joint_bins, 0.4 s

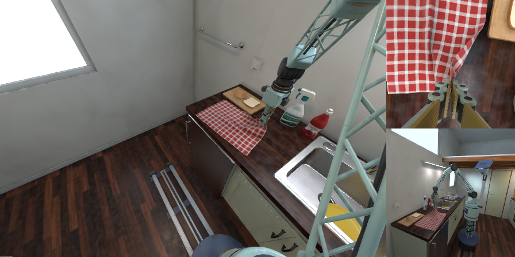R joints -2 39 107 0 33 -51, 775 24 279, 1 0 -100, 80 -60 1, 2. Torso joints 220. Base. Head 19 48. Camera 54 235 907, 63 21 -75, 32 -95 0

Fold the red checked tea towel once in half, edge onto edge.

119 117 151 128 116 81 4 128 128 128 128 128 128
